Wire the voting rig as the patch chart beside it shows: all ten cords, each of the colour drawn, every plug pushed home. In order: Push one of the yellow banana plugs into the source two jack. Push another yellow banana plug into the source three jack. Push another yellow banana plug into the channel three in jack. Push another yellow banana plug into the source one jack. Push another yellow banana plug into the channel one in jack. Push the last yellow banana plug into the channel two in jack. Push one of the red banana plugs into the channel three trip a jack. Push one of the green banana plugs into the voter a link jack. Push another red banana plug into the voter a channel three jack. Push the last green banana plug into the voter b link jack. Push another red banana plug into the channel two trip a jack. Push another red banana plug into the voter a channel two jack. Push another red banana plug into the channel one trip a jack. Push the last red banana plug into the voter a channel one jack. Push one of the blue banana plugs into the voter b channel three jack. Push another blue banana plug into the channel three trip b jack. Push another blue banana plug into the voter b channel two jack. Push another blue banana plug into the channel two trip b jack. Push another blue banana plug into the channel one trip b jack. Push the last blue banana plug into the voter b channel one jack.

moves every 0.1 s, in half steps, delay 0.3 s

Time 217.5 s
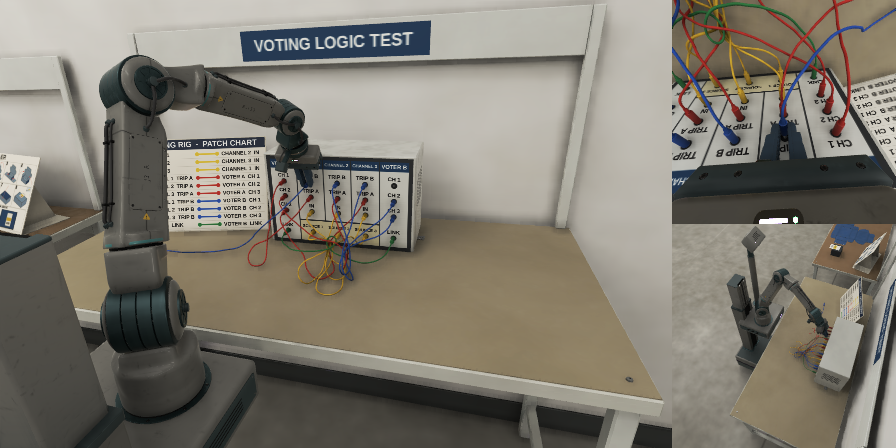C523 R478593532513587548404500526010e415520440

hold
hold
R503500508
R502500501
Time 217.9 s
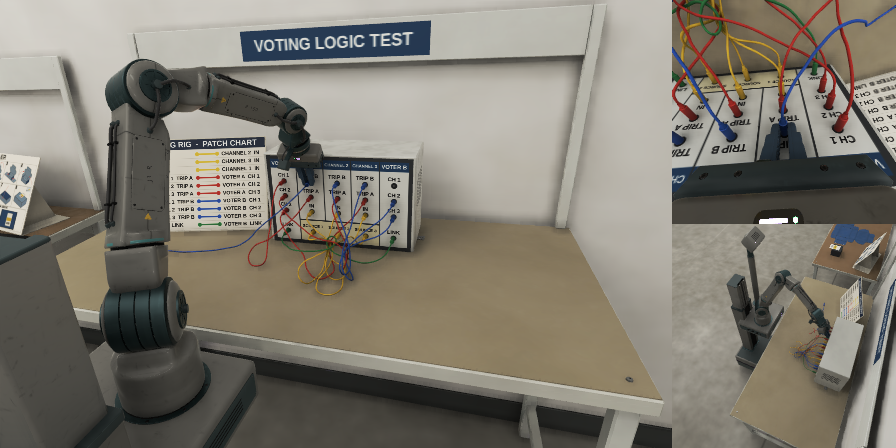C523 R479593534513587547404500526010e416521443

R501500498
R499498497
hold
hold
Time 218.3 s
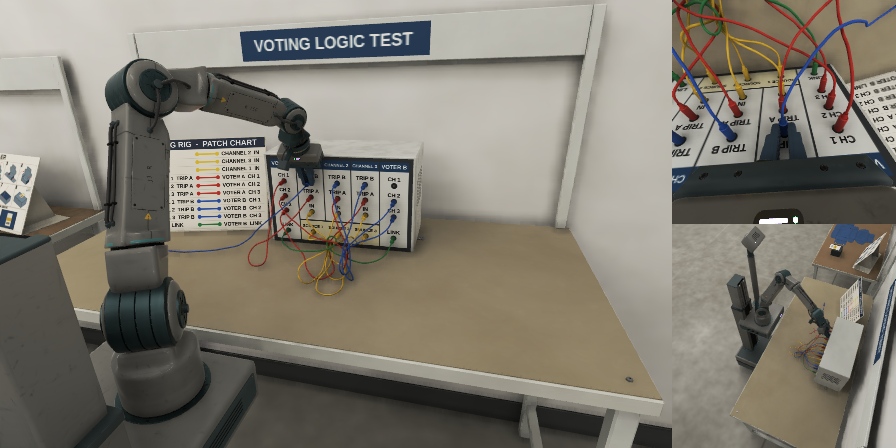C523 R479593534513587548404500526010e416520442

R499498497500500500517
hold
hold
hold
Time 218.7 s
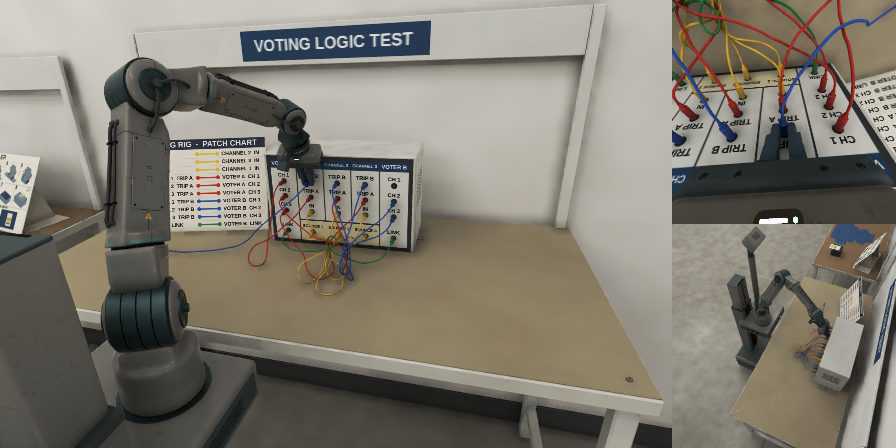C523 R479593534513586548404500527010e416520441

R497492492
R491476473
R472462457500494500500
R449460450500482500500
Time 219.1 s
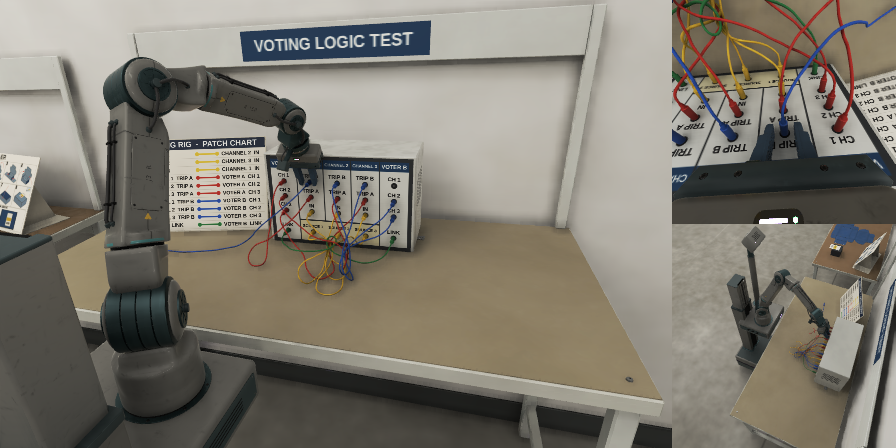C523 R479593534513587548404500527027e415520440

R421476465500468500500
R401500484500458500500
R387520502500450500500
R386528510500448500500e492498489
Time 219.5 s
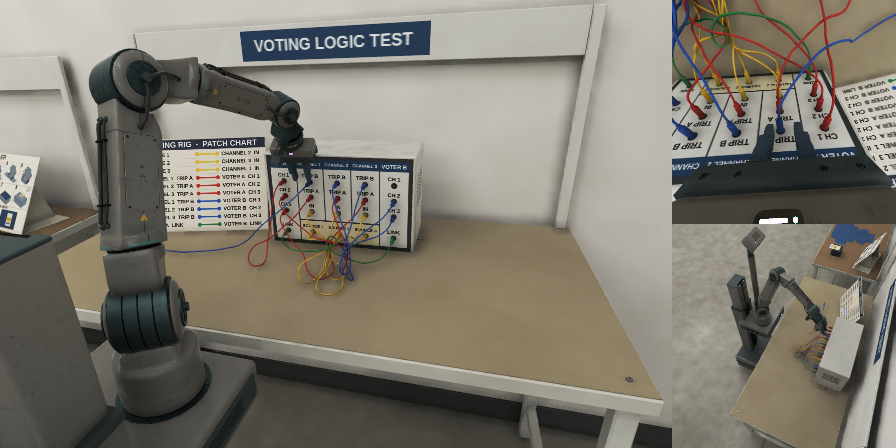C523 R472586526510586550402500519027e416514426

R386530513500446500500
R384532514498446499500
R386534513500446500500
R387534511499448502500
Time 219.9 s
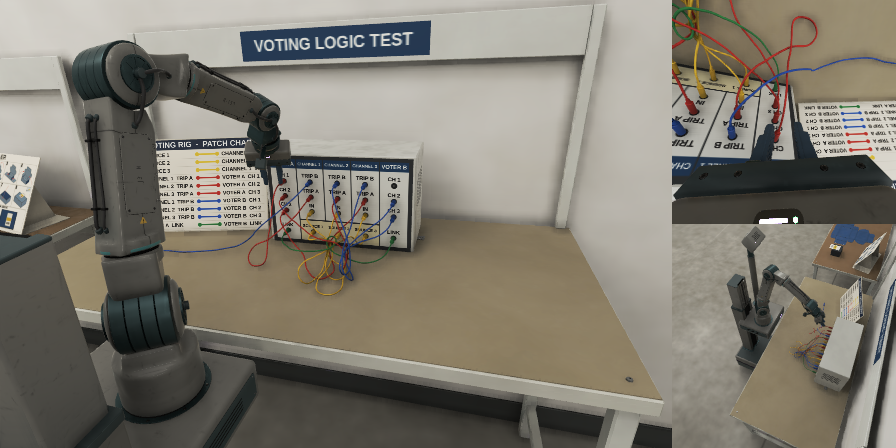C523 R450590526493586550401501485027e415513422

R387536511499448502500
R386536513500448500500
R389538512500448500500
R390538510500448500500
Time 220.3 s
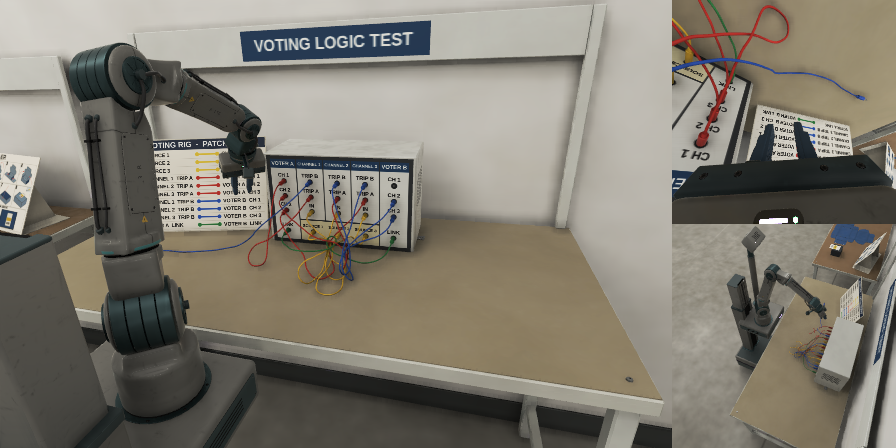C523 R427597528476587544413500451027e413514426

R389540512500448500500e471522548
R389542512500448500500e468526551
R389544512500448500500e469528554
R392544511501450503500e471530555
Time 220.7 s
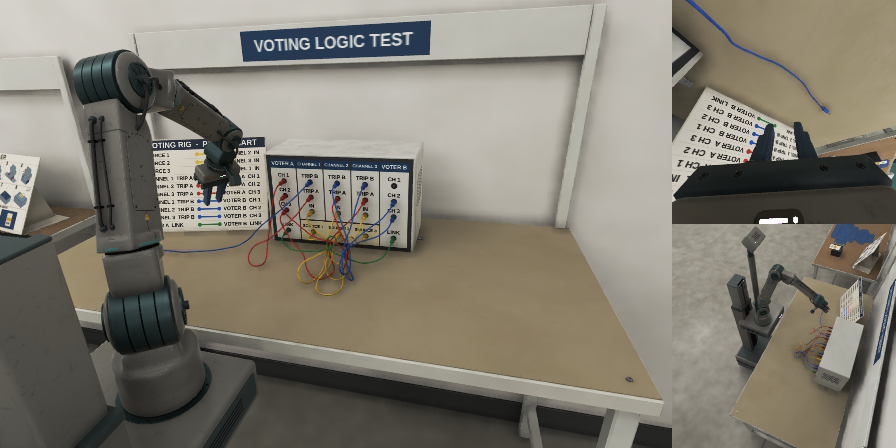C523 R405604530462587532436500423027e408517434

R394544510501450503500
R395546508500452500500
R406548509500460500500
R423550506500472500500
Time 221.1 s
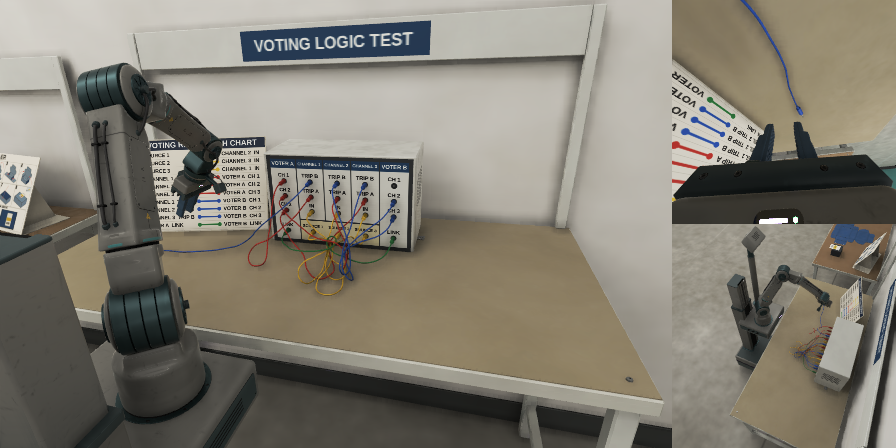C523 R383613532453587516467500405027e402524445

R448544505502484501500
R472528502
R490512502
R498504499
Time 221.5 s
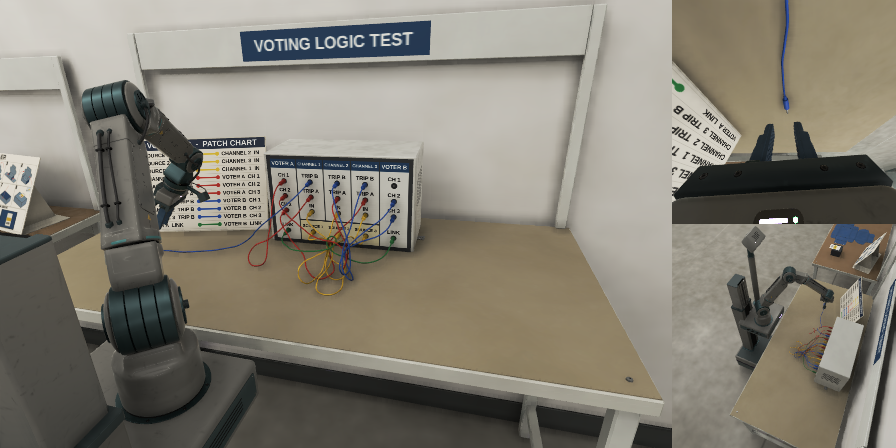C523 R365623533451587504492500400027e396531454

R500502500
hold
hold
hold
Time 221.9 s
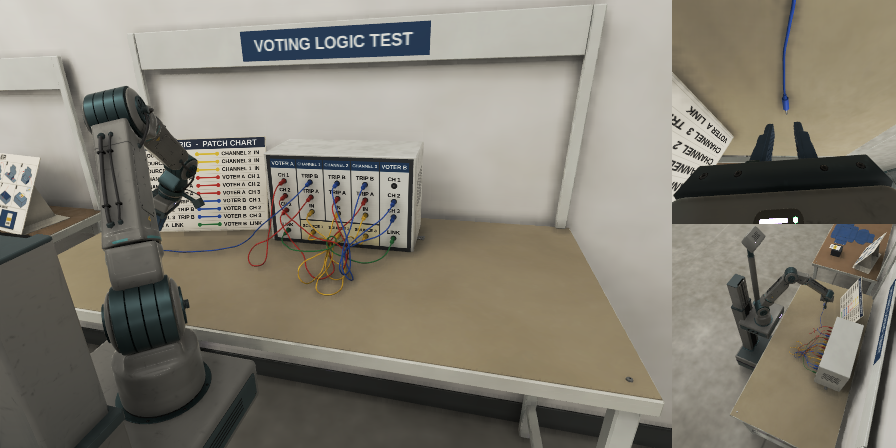C523 R363626533450587504494501400027e396531455

R500500500
R499500502
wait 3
R499514497500498500500
R495532497
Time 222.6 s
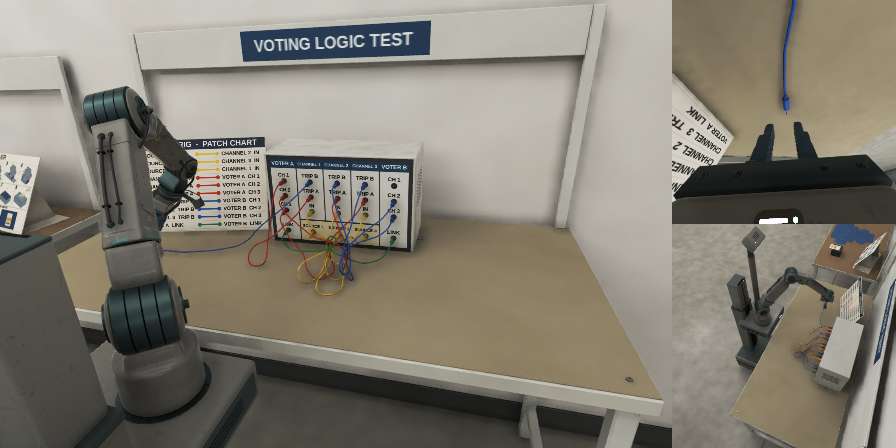C523 R363626534450587504494501400027e396531455

R493546496e488518516
R491548496500498500500
R492546494
R495538497
R496530498
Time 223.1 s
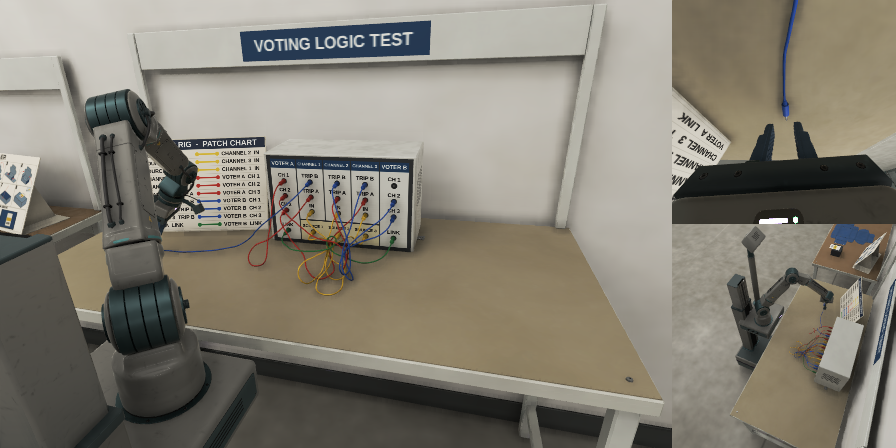C523 R362632533450587503495501400027e394534458

R498522499
R500514500
hold
R500504500
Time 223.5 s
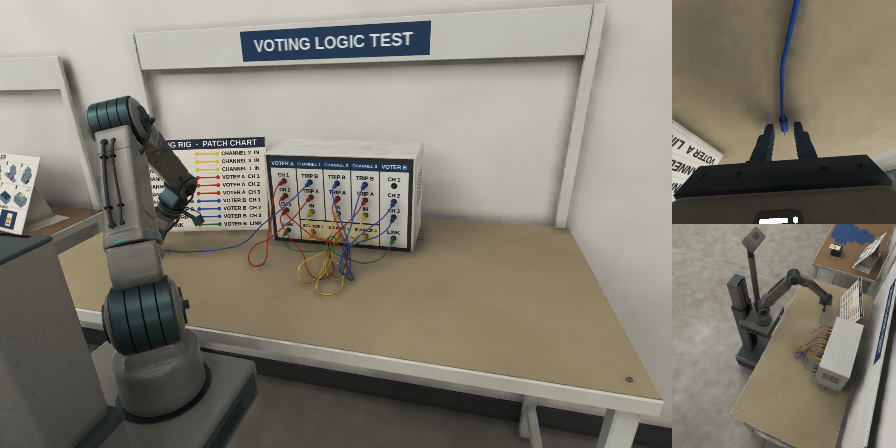C523 R360640532450587503495501400027e393537460

hold
hold
R500504500500500500473
hold
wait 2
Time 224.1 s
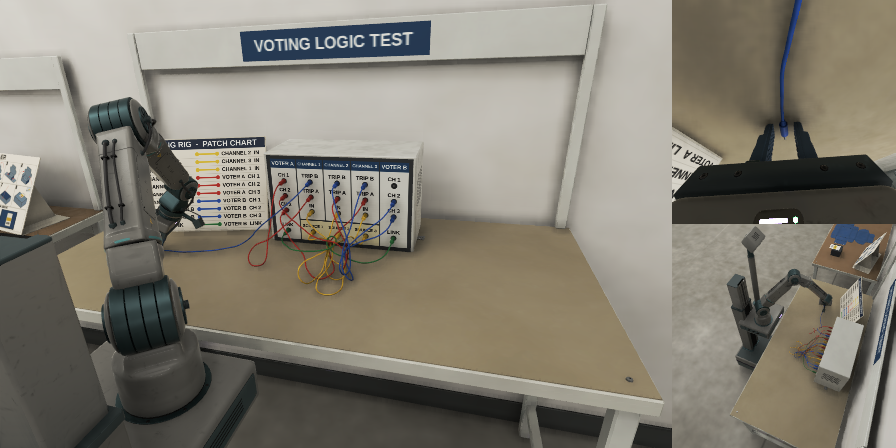C523 R360641532450587503495501400027e393537460

R501490503
R504466502
R514438498500502500500
R533424492500508500500
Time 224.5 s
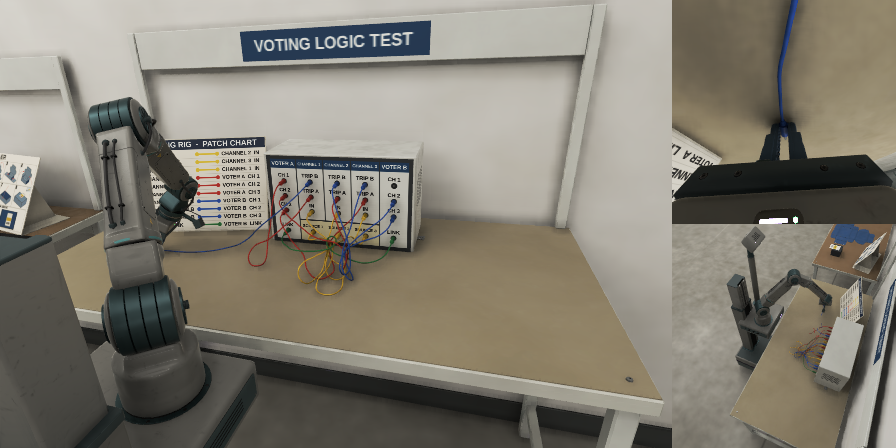C523 R361641532450586503495500400010e393537460

R555426487500516500500
R576432482500522500500e527454446
R590440476500526500500
R597446475498530499500
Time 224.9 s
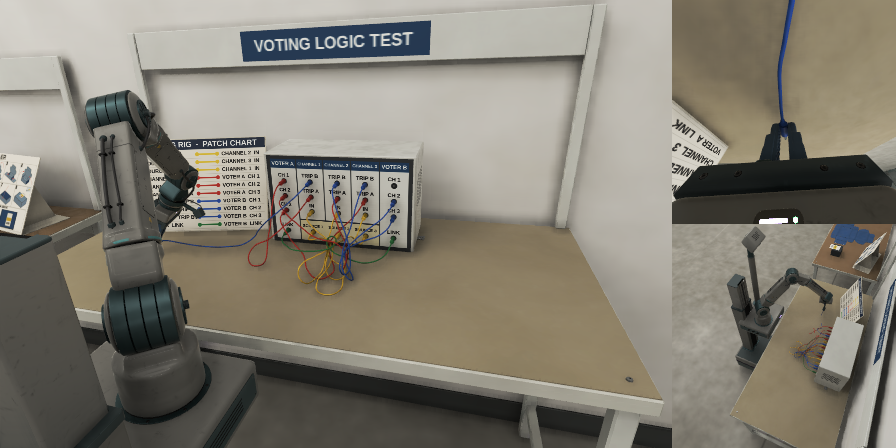C523 R365629532450587505492501400010e397530453

R604452476498532499500
R606452475500532500500
R607452473499532502500
R605450474499534502500
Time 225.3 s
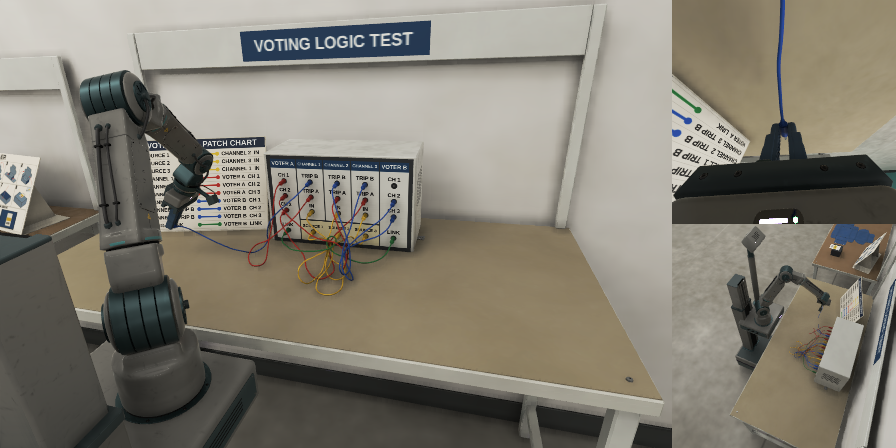C523 R383617528452587514473501404010e404521442

R606452475498534499500
R606454475500532500500
R607458473500532500500
R609460474500534500500
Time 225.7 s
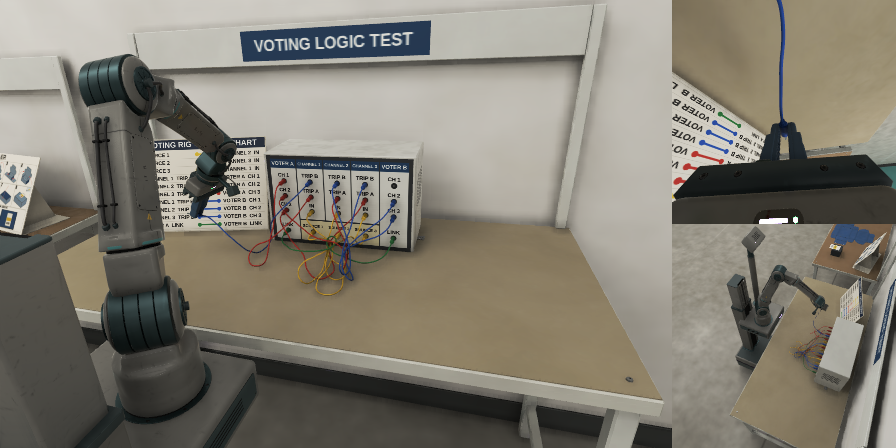C523 R404607523456586525451500413010e412516431

R609462474498534499500
R610466472500534500500
R612470473500534500500
R614472472500534500500e509496482
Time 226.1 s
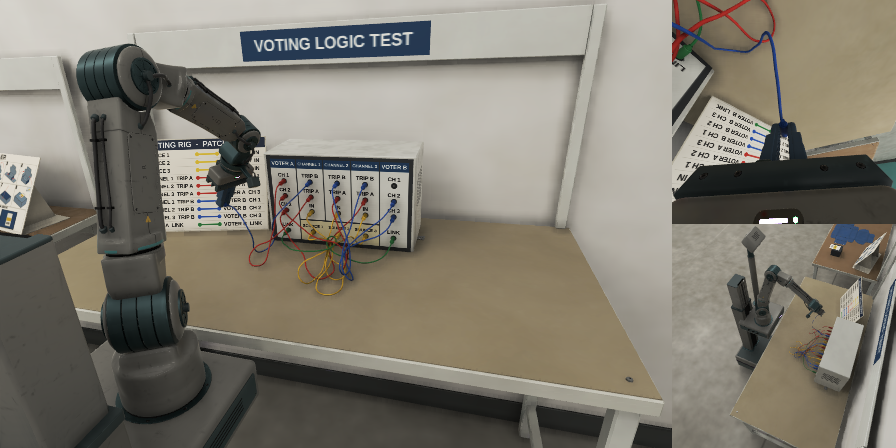C523 R426599518463586534433500426010e417513422

R614476474498534499500
R614478474500534500500
R614482472500536500500
R617486471500536500500
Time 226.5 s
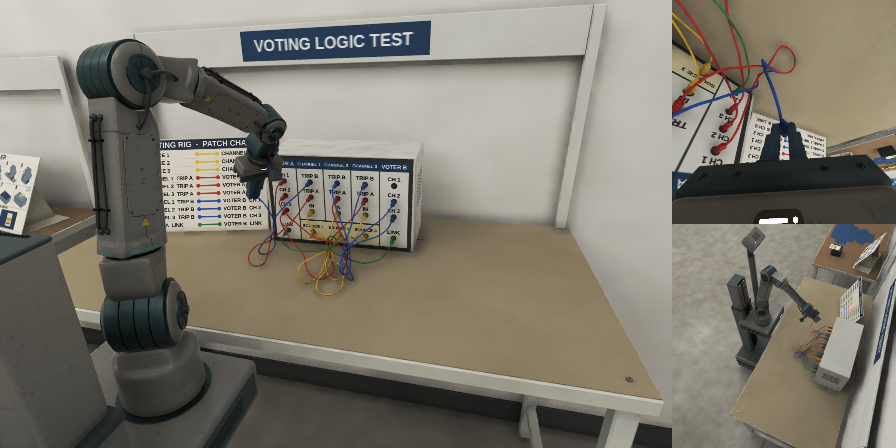C523 R448593512471586542417500444010e420512418

R614492472501536498500
R617496471501536498500
R617496471500536500500
R617498471500536500500e518514545
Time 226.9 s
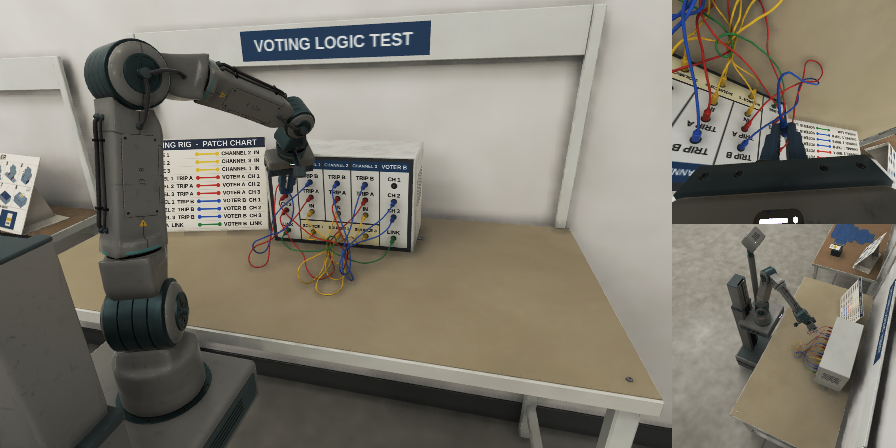C523 R471589507482586548406500466010e423513420

R616502473500536500500
R615502470501536498500
R617502471500536500500
R615502475500536500500
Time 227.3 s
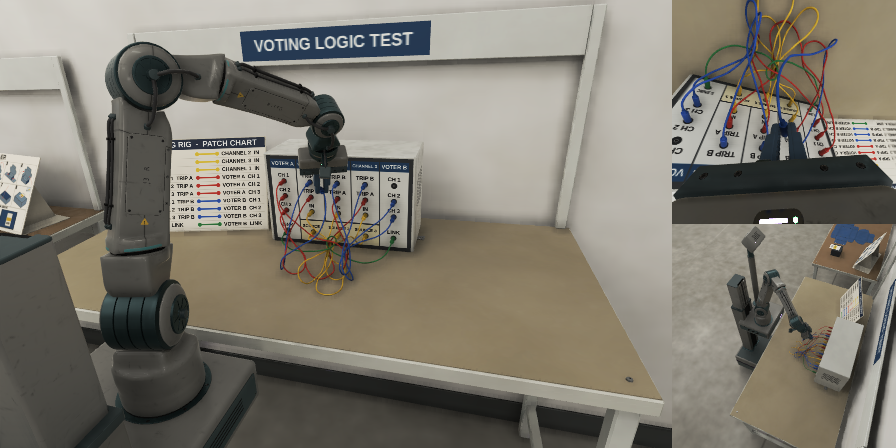C523 R495589502495586551400500490010e427515428

R610504485500534500500
R601508499501530498500e544536555
R581510520501522498500
R554514545
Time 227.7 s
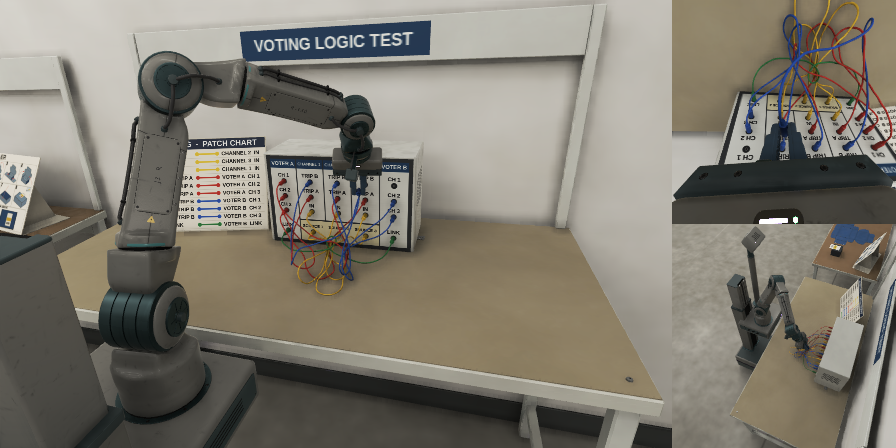C523 R518589497507586550401499515010e435520437

R528512547501504498500
R513508531
R504502515
R502500505
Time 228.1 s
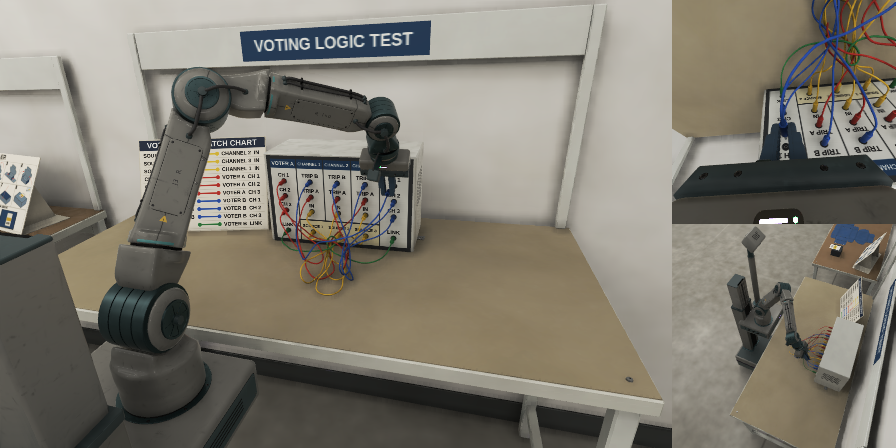C523 R532592502513586549404500527010e442527447

R501500503
hold
R500500500
hold
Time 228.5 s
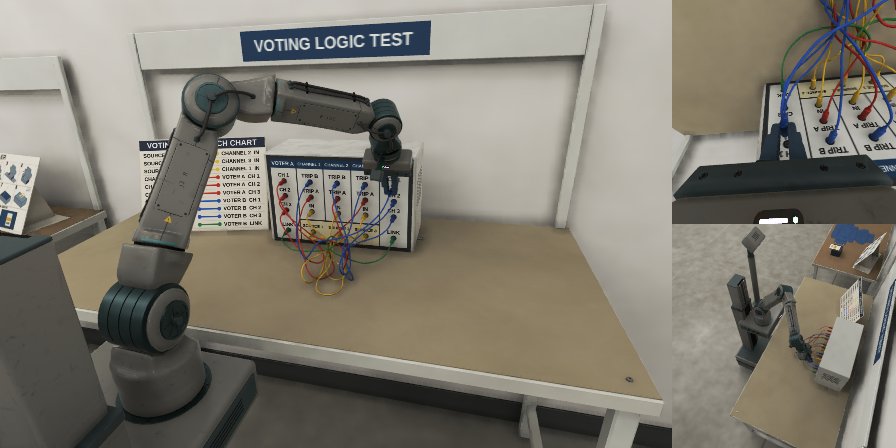C523 R533592505514586549404500527010e442528448

hold
R501502512
R505502522499502502500
R505504530
R506502528
R506502523
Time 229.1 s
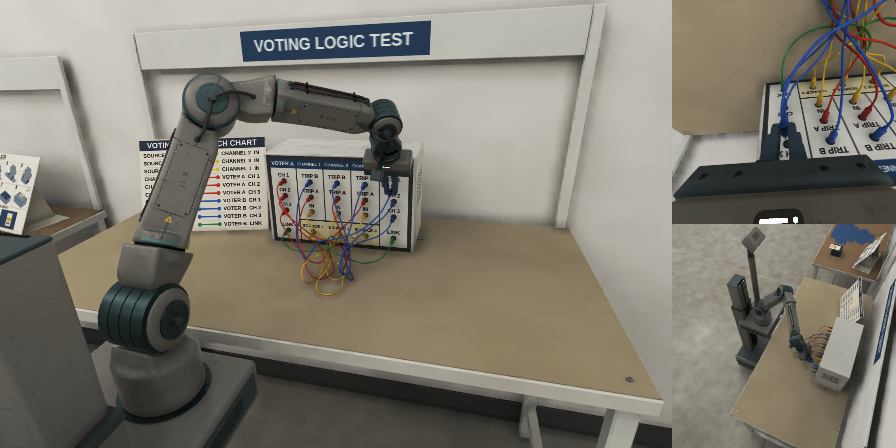C523 R533593507514586549404500527010e443529450

R507502521
R507502521
R505500521
R506500523
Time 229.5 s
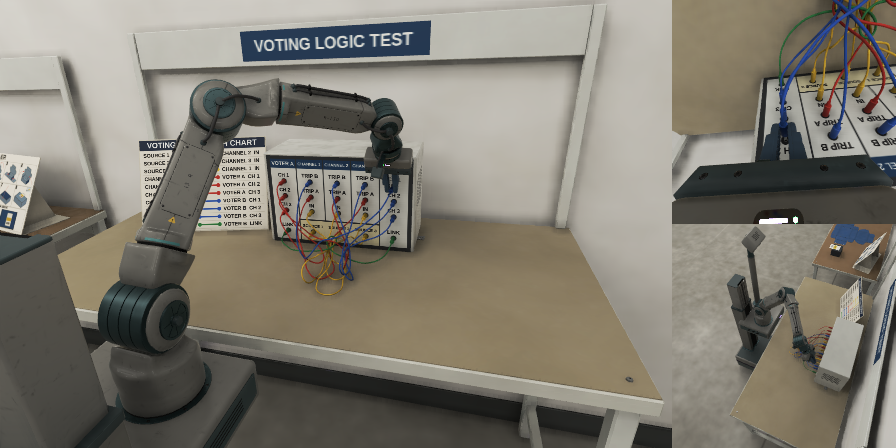C523 R535593512514586549404500528010e445532452

R507500526501500498500
R508500524
R508500524
hold
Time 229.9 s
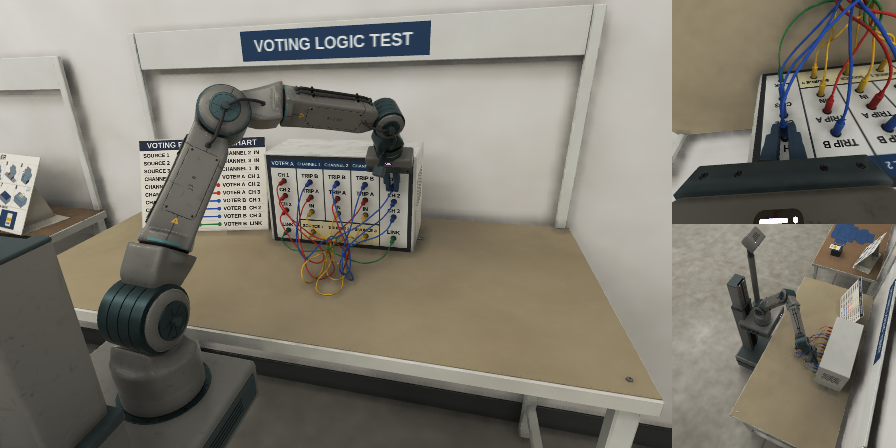C523 R536593515514587548404499528010e447534455

hold
R503500508
R500500500
R499500497e491496500
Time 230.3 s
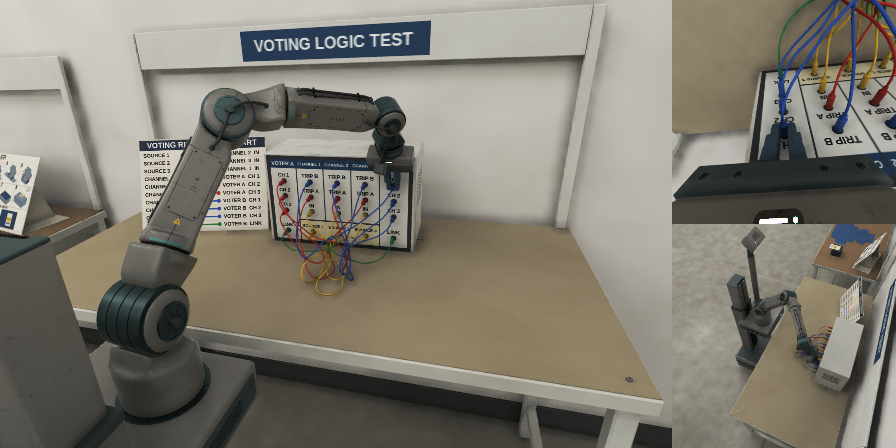C523 R536593517514587547404500528010e448535455

R499500497
hold
hold
R498500499500500500516
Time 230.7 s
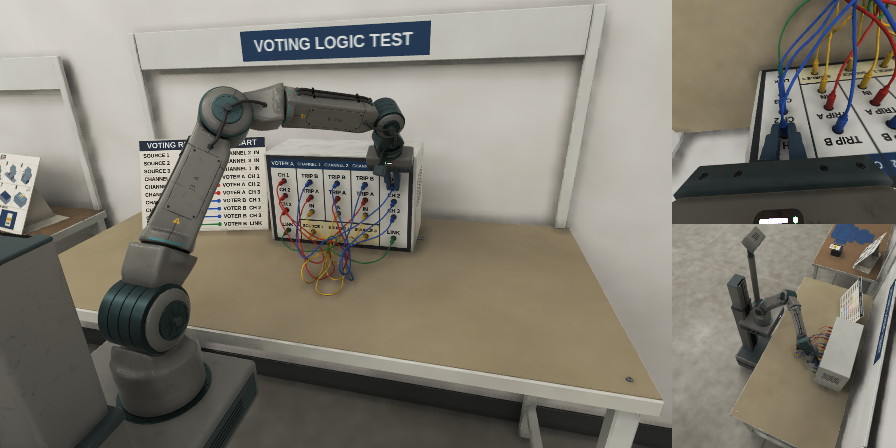C523 R536593517515586548404500528010e446535455

hold
hold
hold
R496490489
R491474473
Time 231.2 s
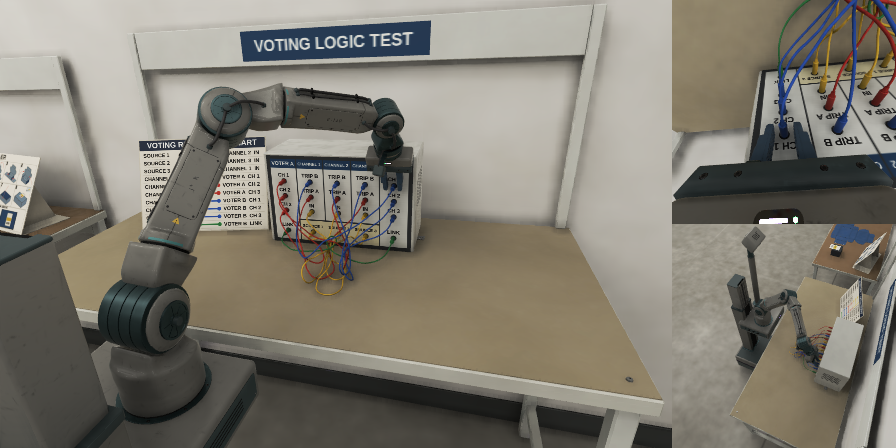C523 R536593517515586548404500528026e446535455

R480456454
R469442442
R452436440
R433434446
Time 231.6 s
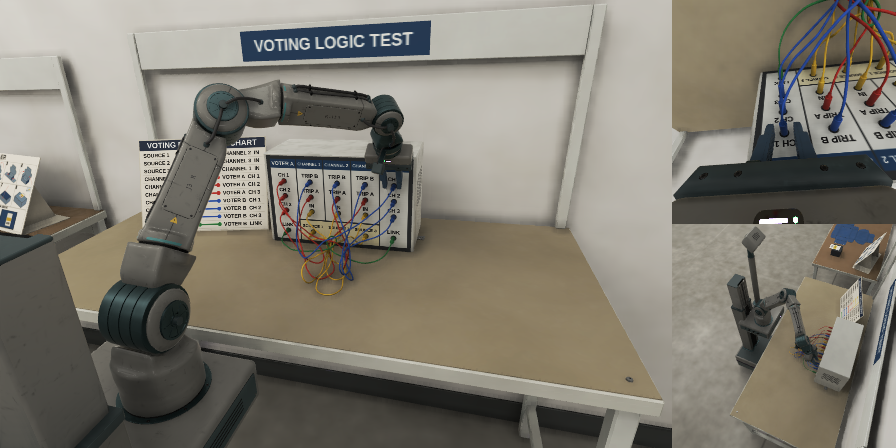C523 R534589512515586549404500528026e444531452

R420436454
R413436459
R409438459e437454406
R406438460
